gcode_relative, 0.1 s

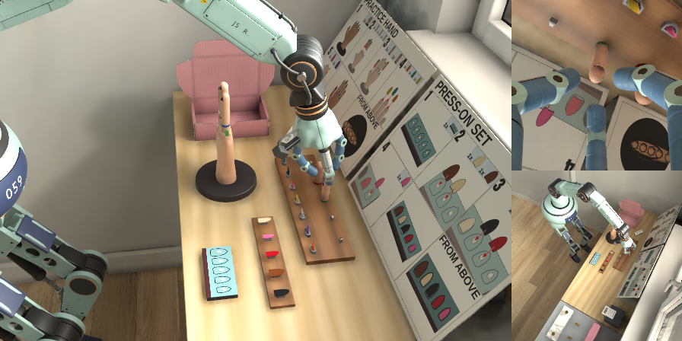R 672 48 90, 26 7 -96, -23 97 0, 33, tips 0 -24 147, 21 12 146, -21 12 147. Camera 586 -786 747, -5 78 -62, 100 8 2

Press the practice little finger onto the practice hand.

G91 G1 X1.9 Y0.5 Z-6.1 A0.0 B0.0 C0.0 S32.8
